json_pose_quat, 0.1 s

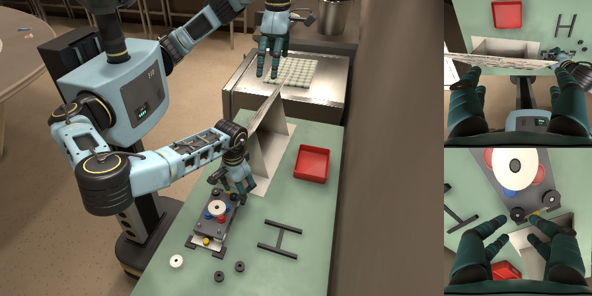R 453 -99 79, 5 9 -99, -89 45 0, 34, tips 18 -25 131, 19 25 131, -19 24 131, -19 -24 131. L 491 88 401, 0 0 -100, 0 -100 0, 112, tips 19 66 131, 19 -66 131, -19 -66 131, -19 66 131. Base. Camera 637 -611 729, -30 68 -67, 93 37 -5
{"right": {"position": [0.453, -0.099, 0.079], "rotation": [0.044, -0.522, 0.852, 0.025], "gripper": 0.034, "thumb": [0.018, -0.025, 0.131], "index": [0.019, 0.025, 0.131], "middle": [-0.019, 0.024, 0.131], "ring": [-0.019, -0.024, 0.131]}, "left": {"position": [0.491, 0.088, 0.401], "rotation": [0.001, -1.000, 0.000, 0.001], "gripper": 0.112, "thumb": [0.019, 0.066, 0.131], "index": [0.019, -0.066, 0.131], "middle": [-0.019, -0.066, 0.131], "ring": [-0.019, 0.066, 0.131]}, "base": [0.000, 0.000, 0.000]}

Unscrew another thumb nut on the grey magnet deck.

{"right": {"position": [0.463, -0.107, 0.079], "rotation": [0.050, -0.186, 0.981, 0.008]}, "left": {"position": [0.491, 0.088, 0.402], "rotation": [0.001, -1.000, 0.000, 0.000]}}
